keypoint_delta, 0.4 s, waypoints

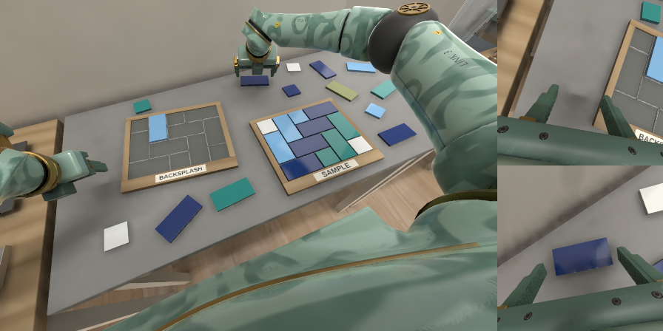R 23 407 618, -3 86 52, 100 1 3, 110. L -374 383 205, -22 86 46, 90 0 44, 66. Base. Head -23 59. Camera 454, 0 86 51, 100 0 0

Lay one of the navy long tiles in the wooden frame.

R500526516509499499487500499 L500500500 B500500500
